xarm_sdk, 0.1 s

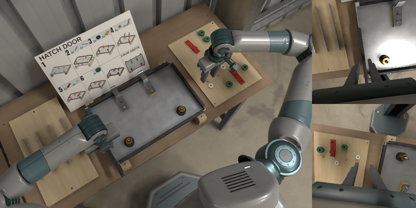R 484 -326 111, 0 1 -100, 0 100 1, 40. L 449 187 96, 0 0 -100, 0 -100 0, 29. Base. Camera 139 155 1169, 31 -20 -93, -53 -85 0
right.set_servo_cartesian([484.0, -326.1, 111.3, 179.4, 0.0, -179.8])
right.set_gripper_position(267)
left.set_servo_cartesian([448.8, 187.2, 96.4, 179.8, -0.1, 0.2])
left.set_gripper_position(191)
base.move(0.0, 0.0, 0.0)

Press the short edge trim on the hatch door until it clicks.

right.set_servo_cartesian([474.1, -359.5, 100.3, 179.9, 0.0, -179.8])
left.set_servo_cartesian([449.3, 187.1, 97.2, 179.7, -0.1, 0.2])
base.move(0.0, -0.1, 0.0)
